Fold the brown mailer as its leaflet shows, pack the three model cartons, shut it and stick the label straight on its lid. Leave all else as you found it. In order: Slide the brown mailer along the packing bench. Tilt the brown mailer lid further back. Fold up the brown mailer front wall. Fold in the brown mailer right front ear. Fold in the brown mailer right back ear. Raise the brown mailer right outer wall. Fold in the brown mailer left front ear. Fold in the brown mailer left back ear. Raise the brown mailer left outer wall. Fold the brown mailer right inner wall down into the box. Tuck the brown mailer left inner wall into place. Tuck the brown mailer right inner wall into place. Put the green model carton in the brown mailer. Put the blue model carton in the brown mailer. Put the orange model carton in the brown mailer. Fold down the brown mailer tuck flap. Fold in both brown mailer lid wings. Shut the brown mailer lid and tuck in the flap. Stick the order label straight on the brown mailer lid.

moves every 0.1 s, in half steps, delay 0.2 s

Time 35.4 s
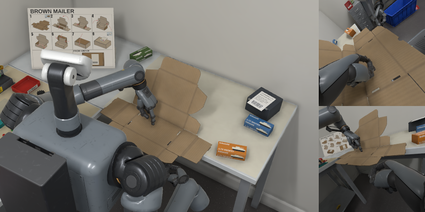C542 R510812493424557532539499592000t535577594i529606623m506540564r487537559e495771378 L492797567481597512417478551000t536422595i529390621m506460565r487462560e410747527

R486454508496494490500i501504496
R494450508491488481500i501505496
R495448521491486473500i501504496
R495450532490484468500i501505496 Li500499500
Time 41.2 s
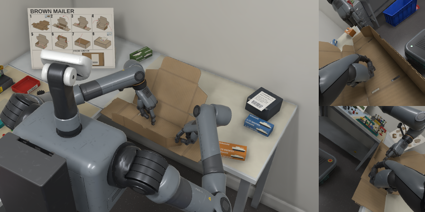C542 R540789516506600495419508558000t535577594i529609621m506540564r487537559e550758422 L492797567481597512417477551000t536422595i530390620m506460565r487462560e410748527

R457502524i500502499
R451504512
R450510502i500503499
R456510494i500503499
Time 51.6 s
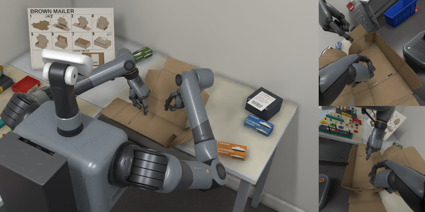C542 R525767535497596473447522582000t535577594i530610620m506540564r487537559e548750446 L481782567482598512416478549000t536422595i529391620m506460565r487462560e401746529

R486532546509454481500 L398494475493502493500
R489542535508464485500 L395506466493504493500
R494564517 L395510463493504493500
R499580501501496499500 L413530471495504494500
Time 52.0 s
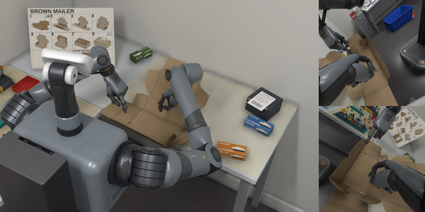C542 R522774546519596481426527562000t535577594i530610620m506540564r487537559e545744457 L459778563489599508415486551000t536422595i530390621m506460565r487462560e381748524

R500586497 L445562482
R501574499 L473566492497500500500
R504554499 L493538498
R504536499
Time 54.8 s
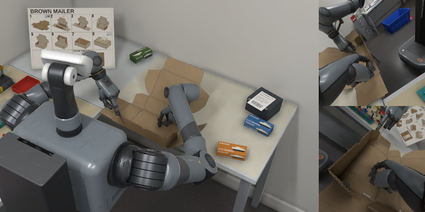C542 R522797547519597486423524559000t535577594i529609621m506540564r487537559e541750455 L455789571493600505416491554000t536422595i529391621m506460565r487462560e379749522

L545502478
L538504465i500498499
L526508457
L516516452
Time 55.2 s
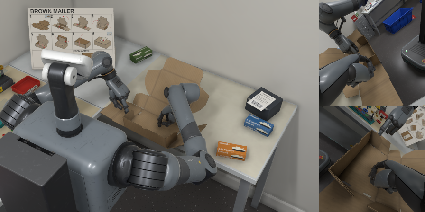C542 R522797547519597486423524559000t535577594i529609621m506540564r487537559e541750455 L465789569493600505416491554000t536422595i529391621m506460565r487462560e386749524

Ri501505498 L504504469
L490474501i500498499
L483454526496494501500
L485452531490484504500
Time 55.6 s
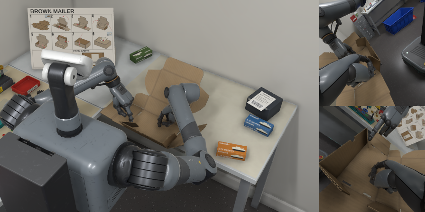C542 R522797547519597486423524559000t535577594i529610621m506540564r487537559e541750455 L469790560493600505416491553000t536422595i530390621m506460565r487462560e384753521

L489460529486470508500
Ri501505497 L493464528481460509500i500500501
L493474531477454510500i500501501
L489488535474454508500
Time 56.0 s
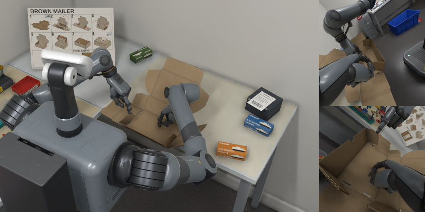C542 R522797547519597486423524559000t535577594i529610621m506540564r487537559e541750455 L466780564490599498410491543000t536422595i530389620m506460565r487462560e384749524

Ri501505498 L486500540472454505500
Ri501506498 L483510543470454500500
L481512545470454500500
L480514543470454500500
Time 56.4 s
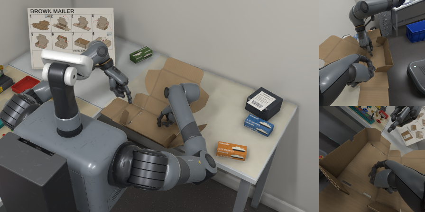C542 R522797547519597485423524559000t535577594i530610620m506540564r487537559e541750455 L463776571489596472401491508000t536422595i530390621m506460565r487462560e386747526

Ri501506499 L480514543470454500500
Ri501505499 L480514543470454500500
L484516542473454500500
Ri501505498 L490520542475452499500
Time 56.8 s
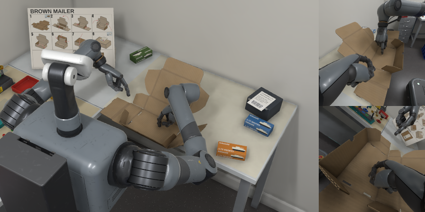C542 R522797547519597486423524559000t535577594i530610620m506540564r487537559e541750455 L460777578501588452403490480000t536422595i530390621m506460565r487462560e386747526

R499520499i500504498 L504530543479450498500
Ri501505498 L528542542485450495500
L547550539489450491500
Ri500504498 L554552535492450491500
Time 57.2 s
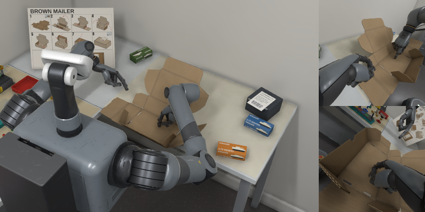C542 R522797547519597486423524559000t535577594i530612621m506540564r487537559e541750455 L458781586521577440415484449000t536422595i530390621m506460565r487462560e387748525

Ri501505498 L556548516495462494500
Ri501505497 L560538485497482497500
L544524468500498500500
Ri500503498 L510508464501508501500
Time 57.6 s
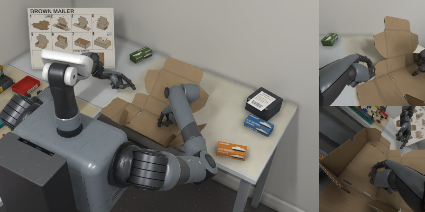C542 R522797547519597486423524559000t535577594i530612621m506540564r487537559e541750454 L470790592545571446436483425000t536422595i530390621m506460565r487462560e391754521

Ri500500499 L480496467503518503500
Ri500499500 L470486471505530506500
Ri500499500 L474484475512538510500
Ri500498501 L485484475522540518500
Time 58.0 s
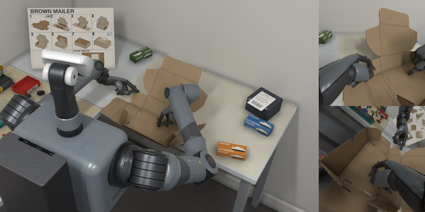C542 R522797547519597486423524559000t535577594i530614619m506540564r487537559e541750454 L473792585542572444433483428000t536422595i530388620m506460565r487462560e389757518

Ri500499500 L500486470529536522500i500502500
L511490465533528524500
L524494461530518521500i500502500
Ri500499501 L534496463523510516500i500502501
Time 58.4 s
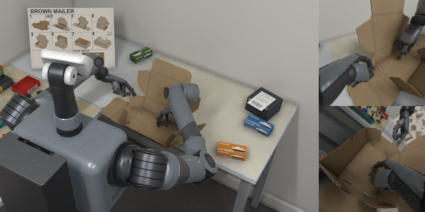C542 R522797547519597486423524559000t535577594i530612619m506540564r487537559e541750455 L468789579518584449418484445000t536422595i530389620m506460565r487462560e386754520

L534498474514504509500i500503501
Ri500498502 L520500489506502503500
hold
hold
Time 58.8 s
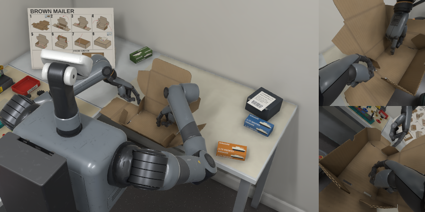C542 R522797547519597486423524559000t535577594i530612619m506540564r487537559e541750455 L474788571503593465415483450000t536422595i529393621m506460565r487462560e385755519

Ri500497502
Ri500496502 Li500499500
hold
L503504503i500498500
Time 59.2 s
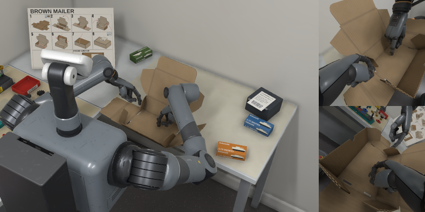C542 R522797547519597486423524559000t535577594i530612620m506540564r487537559e541750455 L474788571503593465415484450000t536422595i529393621m506460565r487462560e385755519

Li500497499
Li500496499
hold
Li500497499
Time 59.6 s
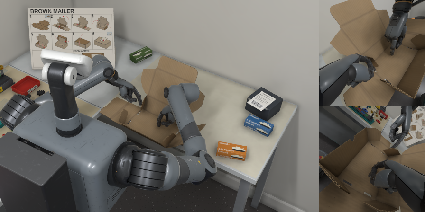C542 R522797547519597486423523559000t535577594i530611620m506540564r487537559e541750455 L474788571503593464415484450000t536422595i529392621m506460565r487462560e385755519

Ri500496502
hold
L518504499504500504500
Ri500495501 L541506497508502506500i500501500
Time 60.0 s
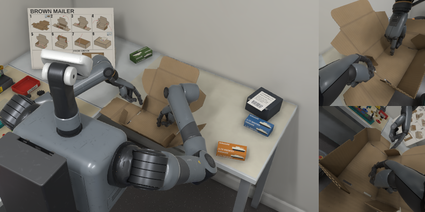C542 R522797547519597486423523559000t535577594i530611621m506540564r487537559e541750455 L474788571503593464415484450000t536422595i530389620m506460565r487462560e385755519

L552512501508502506500
L551516508
L521496514i500499500
L490464515497500497500
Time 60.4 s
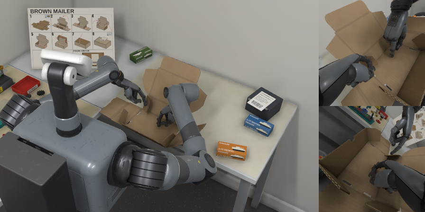C542 R522797547519597486423523559000t535577594i530611620m506540564r487537559e541750455 L481789571500595469415483450000t536422595i530390620m506460565r487462560e390755520

L460448504495496494500
L444448487490492493500
L435460471488486490500
Ri499495502 L429472462486478485500i500501500
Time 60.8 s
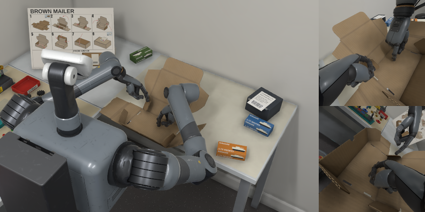C542 R522797547518597486423523559000t535577594i530611620m506540564r487537559e541750455 L479782571503594467416484449000t536422595i530389621m506460565r487462560e387753521

Ri499494502 L429494462487466483500
L433512466487456480500e433542407
L436522469487450480500e443542395
L437524471487448480500e452536386
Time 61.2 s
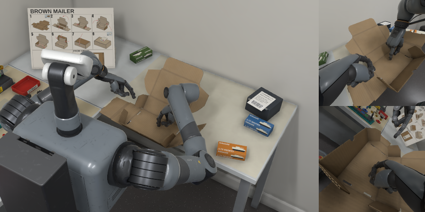C542 R522797547518597486423523559000t535577594i530611620m506540564r487537559e541750455 L466776564518590461424488437000t536422595i530390621m506460565r487462560e374757511

Ri499494503 L442524469488448481500e463530381
L445528470489450480500
L464538470494448481500
Ri499495502 L485548473496448484500
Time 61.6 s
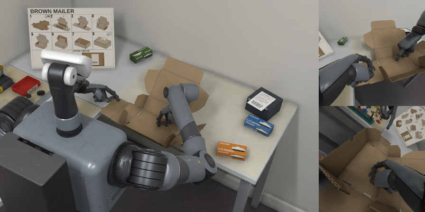C542 R521797547519597486423523559000t535577594i530610620m506540564r487537559e541751455 L453780558546582465451491413000t536422595i530390621m506460565r487462560e363766487

L500552473499448484500
Ri500496501 L504554472499446484500
L502558473499448484500e568506379
L504562477499454487500e555494406
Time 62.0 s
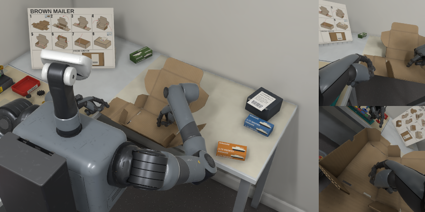C542 R521797547519597486423523559000t535577594i530610621m506540564r487537559e541751455 L448789552566573485487492401000t536422595i530390621m506460565r487462560e367771459

Ri499494502 L509574492500472492500e520494460
L515588510500490497500e488500514
Ri499493502 L521570532e490512545
L527532546e511518553
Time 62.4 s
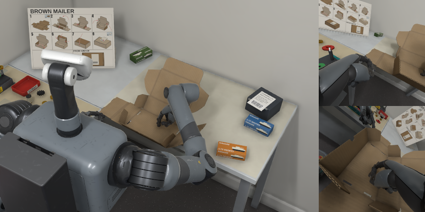C542 R522797547519597486423523559000t535577594i530611620m506540564r487537559e541751455 L449801548575566508518492402000t536422595i530390621m506460565r487462560e377771440

L513490543499502499500e494510546
L493444531500508494500
Ri499492503 L475420523500526494500
Ri499492503 L475416517499544493500
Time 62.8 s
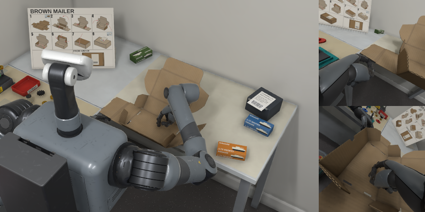C542 R522797547518597486423523559000t535577594i530612620m506540564r487537559e541751455 L455809555574566508518492402000t536422595i529390621m506460565r487462560e377774449

L487414518500552494500i500499500
L502412517500556497500
L521420511501556504500
L535432503502556511500
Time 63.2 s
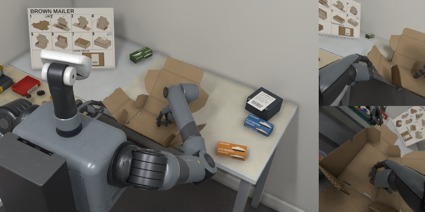C542 R521797548519597486423523559000t535577594i529609621m506540564r487537559e541751455 L449792558577563489492492401000t536422595i529390621m506460565r487462560e354763468

L547446498505554514500
L555456498508554514500
L561468495509554513500t499498497
L564482487508552512500t499499499
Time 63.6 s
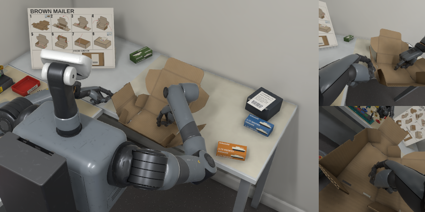C542 R521797548519597486423523560000t535577594i529610621m506540564r487537559e541751455 L455777557563568462455492411000t536424597i530390621m506460565r487462560e345745494

L569498474505538509500
L572510466504522504500
L537500482
L491478508
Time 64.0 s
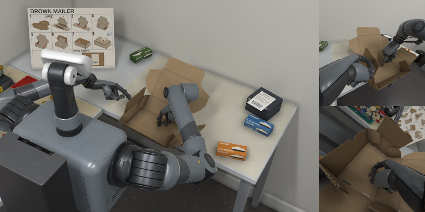C542 R522797548519597486423523560000t535577594i529610621m506540564r487537559e541751455 L467773553540575448428491432000t535422594i530390621m506460565r487462560e355742511

L462464524499496499500i500500499
Ri499493503 L459458524499492499500
L465456518497486497500
L473456515494482497500i500501500
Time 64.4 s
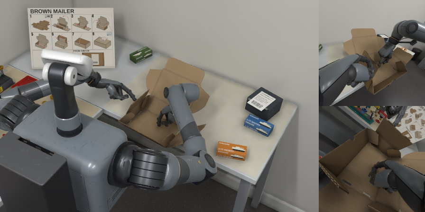C542 R522797548519597486423523560000t535577594i530610620m506540564r487537559e541751455 L468770553539576448426492433000t535422595i530390621m506460565r487462560e356741512

L483468511496486498500i500500501
Ri499494502 L493484507499494499500
Ri499495502 L498496504
hold
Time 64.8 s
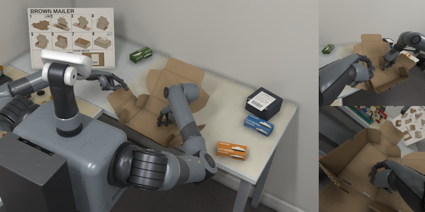C542 R522797548519597486423523560000t535577594i530610621m506540564r487537559e541751455 L462761556546574450433492426000t535422595i530390620m506460565r487462560e351737509

hold
Ri499494502 Lt500501501
Lt500512512i500501500m500501508r500501502
Lt495541529i500502502m500494533r501503520
Ri499494501 Lt489567529i500504503m500468554r499480553
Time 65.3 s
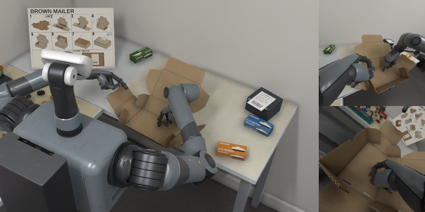C542 R522797548519597486423523560000t535577594i530611621m506540564r487537559e541751455 L462760556546574451434492426000t535423595i530390621m506460565r487462560e350737509

Lt485572515m500435548r496445558
Lt486553500m500441525r494430536
Lt492529495m500464504r496455510
Ri499493502 Lm500487499r498483499
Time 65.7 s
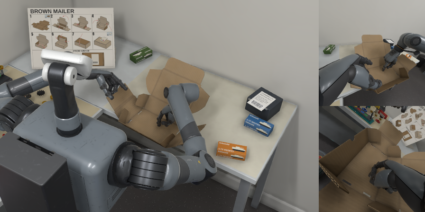C542 R522797548519597486423523560000t535577594i530610620m506540564r487537559e541751455 L462760556546574451434492426072t523494626i529394623m506416625r485430621e350737509

Ri499493503 Lr499491498
Ri499492503
L506506497507498505500t499496501i499508501m500505500r500502499
Ri499493503 L519518485525498512500t499490502i499514502m500511500r501511500
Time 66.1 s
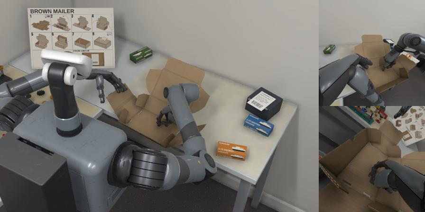C542 R522797548519597486423523560000t535577594i530610620m506540564r487537559e541751455 L462760556546574451434492426096t518513622i529394624m506394625r482398622e350737509

L531530471540498520500t499490502i499514501m500511500r501512500
L537532466547498522500t500488501i499511500m500511500r501511500
L537532466550498522500t500489500i499509500m500511500r501511500
Ri499494502 L535532467550498522500t500491500i499510500m500512500r501512500
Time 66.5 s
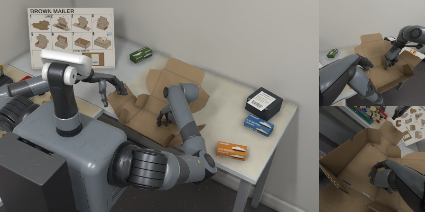C542 R522797548519597486423523560000t535577594i529610621m506540564r487537559e541751455 L465764553540584464435499424083t517504624i528407625m506403625r483404621e350736509

L535532467549496520500t500491500i499510500m500512500r501512500
L537534469549496520500t500491500i499510500m500512500r501512500
L535542467542498519500t500492500i500505500m500512500r501510500
L535560467525500512500t500492499i499506499m500506499r500505500
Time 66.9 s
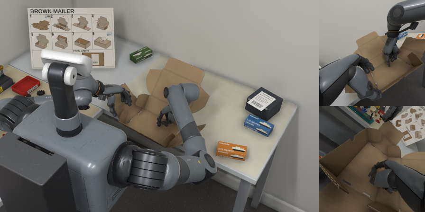C542 R522797548519597486423523560000t535577594i530610621m506540564r487537559e541751455 L472771546526596498435516426057t517492624i527420625m506417625r484419621e356745509

Ri499493502 L529572473510500505500t500491500m500504500r500503500
L517564489t500497499i500505499m500502499
L510550505i500501500m500501500
L508544512500500500500t500497500
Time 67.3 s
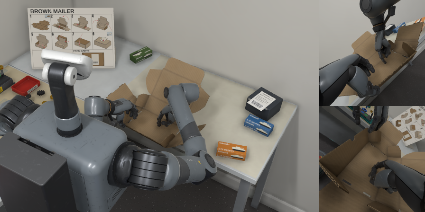C542 R522797548519597486423523560000t535577594i530610621m506540564r487537559e541751455 L478783540517597519434525429037t517482624i526428624m506428624r485428621e364756506

R503510494 L507536510t501491499i500502500m500502500r500505500
R499486499493502493500 L504520504t500499500i500500501m500501500r500502500
R494458503495502494500 Lt500497500i500504500m500505500r500506500
R491430505497502497500i500501500 Lt499497500i500505500r500506500
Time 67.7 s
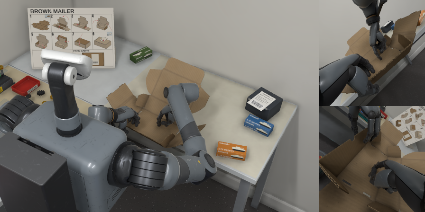C542 R522797548519597485423524560000t535577594i529610621m506540564r487537559e541751455 L480792541517597519434526429031t517477623i526430624m506429624r485430621e366759503

R493416504i501505498 Lt500497500i499506499m500504500
R496406501499502499500i501505498 Lt500497500i500505500m500505500r501506500
R501404499499504499500 Lt500497500i500504500r501506500
R506414495498510504500i500502500 Lt500497500i500504500m500505500r501506500
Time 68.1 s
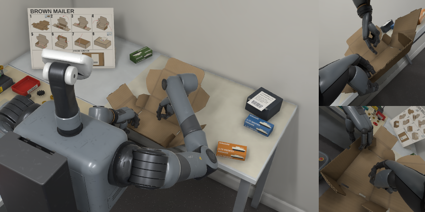C542 R520782548520596483425527560000t535577594i529607621m506540564r487537559e543745458 L480793541518597519434526429022t517474623i525436624m506435624r486437621e366759503

R510434485498520510500i500501500 Lt500496500i500505500m500505500r501506500
R521460472495534515500 L500500500t500496500m500505500r501506500
R527480464494544520500 Lt500496500i500504500m500505500
R530490462493548522500 Lt500496500i500505500m500505500
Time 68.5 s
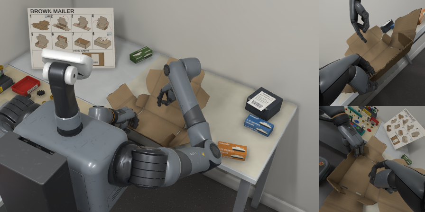C542 R521766547516597481429525566000t535577594i530610621m506540564r487537559e545742459 L480793541518597519434526429014t517471623i525440624m506440624r487444621e366759503

R530490462496548523500 Lt500496500i500505500m500505500
R528488460496548523500 Lt500496500i500500499m500504500
R528488460495548521500 Lt500496500i500499500
R528488460493548522500 Lt501491497i499507498m500502498r500504500
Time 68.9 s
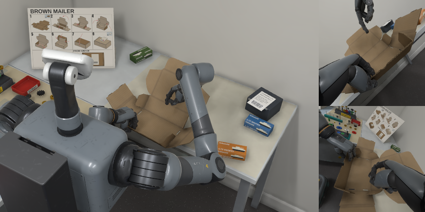C542 R527763539493597476452518586000t535577594i530610621m506540564r487537559e548748449 L480793541518597519434526429004t517466623i524445625m506446625r487448621e366759503

R528490460493546522500 Lt502481492i499513495m500506496
R527490461495544521500 Lt503473487i499518492m500509494
R521492470497538517500 Lt503474488r500505497
R512494481498522510500 Lm500508496r500505497
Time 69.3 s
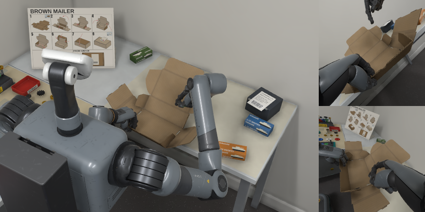C542 R532760530469593479483516597000t535577594i530610621m506540564r487537559e549754438 L480793541518597519434526429000t517463623i524446625m506447624r487450622e366759503

R503498492498508504500 Lr500505497
R500500500499502501500 Lr500504498
hold
hold
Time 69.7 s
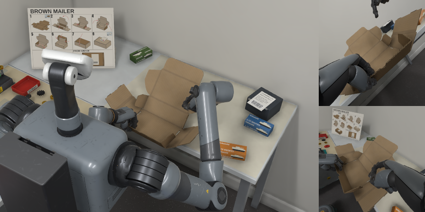C542 R535758525457589485500517599000t535577594i530610621m506540564r487537559e548757432 L480793541518597519434526429000t517462622i524447624m506448624r487451621e366759503

hold
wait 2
R497498497
hold
hold
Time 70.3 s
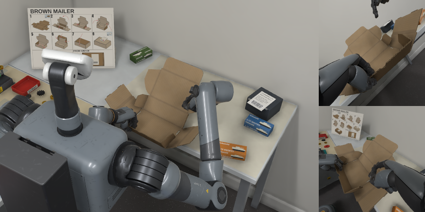C542 R535758526457589485500517599000t535577594i530610621m506540564r487537559e548757432 L480793541518597519434526429000t517462622i524447624m506448624r487451621e366759503

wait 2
Rt500493508m500500501
Rt497473523i500498501m500501503r500501501
Rt490436531i500496503m500501506r500501504
Rt486426521m500503508r500501505
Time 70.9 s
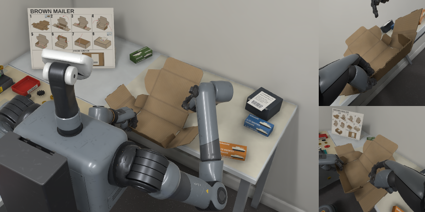C542 R534758525457589485500517599000t535576596i530610621m506540565r487537559e548757432 L480793541518597519434526429000t517462622i524447624m506448624r487451621e366759503

Rt486444506i500497502m500502507r500501505
Rt490465496m500502505r500502504
Rm500501502
hold
